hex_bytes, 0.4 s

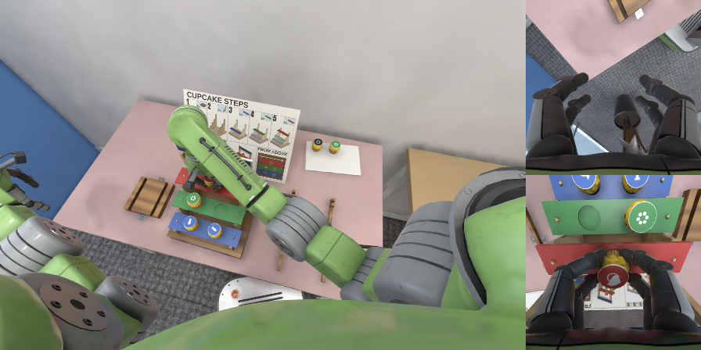R -157 628 322, 0 100 0, -96 0 28, 16, tips 18 -16 146, 18 16 146, -18 16 147, -18 -18 147. L -614 565 233, 0 100 0, 67 0 -74, 71, tips 18 44 146, 18 -43 146, -18 -44 147, -18 44 146. Base. Camera 830, 0 88 48, 100 0 0

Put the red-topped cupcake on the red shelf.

800800800800800800D438007C580280083F81080083980C8007CD8038008008008008008006DA800800800800800800800800800800800800800800800
